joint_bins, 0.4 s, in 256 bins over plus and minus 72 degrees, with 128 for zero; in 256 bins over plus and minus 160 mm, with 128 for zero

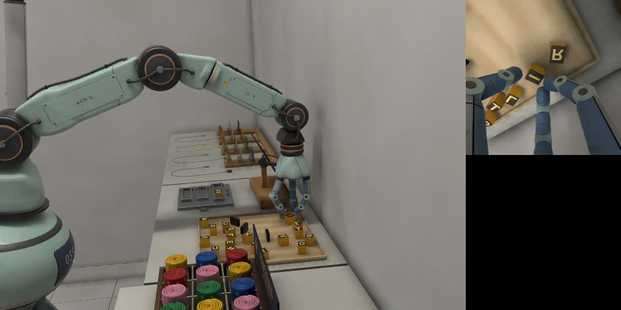R joints -6 56 57 -1 59 -16, 638 74 848, 0 1 -100, 92 38 0, 21, tips 0 -38 146, 8 4 147, -7 4 147. Torso joints 268. Base. Camera 404 -1138 1326, 6 96 -25, 99 -8 -6

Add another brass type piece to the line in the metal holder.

128 131 127 128 126 128 35 128 128 128 128 128 128 128 128 128 128 128 128 128
